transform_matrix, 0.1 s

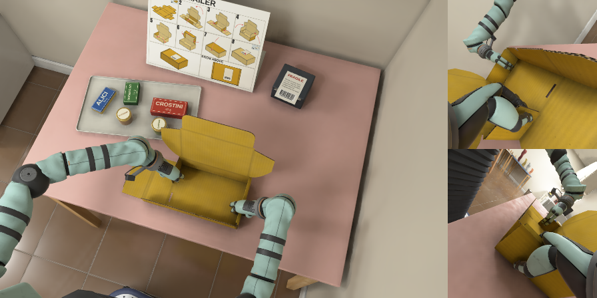R 594 -218 797, 0 6 -100, -6 100 6, 5, tips 13 35 103, 18 51 103, 4 54 102. L 609 31 812, 14 1 -99, -4 100 0, 0, tips 14 -32 103, 17 -41 104, 3 -41 104. Base. Camera 297 -293 2080, 35 16 -93, 41 -91 0
right matrix: -0.998 -0.056 -0.003 0.594 -0.056 0.997 0.057 -0.218 0.000 0.057 -0.998 0.797; gripper: 0.005; thumb: 0.013 0.035 0.103; index: 0.018 0.051 0.103; middle: 0.004 0.054 0.102
left matrix: -0.990 -0.041 0.137 0.609 -0.041 0.999 0.006 0.031 -0.137 0.000 -0.991 0.812; gripper: 0.000; thumb: 0.014 -0.032 0.103; index: 0.017 -0.041 0.104; middle: 0.003 -0.041 0.104
base: 0.000 0.000 0.000

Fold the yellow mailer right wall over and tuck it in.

right matrix: -0.999 -0.053 -0.011 0.594 -0.054 0.995 0.085 -0.217 0.006 0.085 -0.996 0.792; gripper: 0.000; thumb: 0.014 0.053 0.096; index: 0.017 0.053 0.104; middle: 0.004 0.057 0.103
left matrix: -0.990 -0.042 0.135 0.609 -0.042 0.999 0.005 0.031 -0.135 -0.001 -0.991 0.811; thumb: 0.020 -0.062 0.086; index: 0.016 -0.021 0.092; middle: 0.005 -0.029 0.096
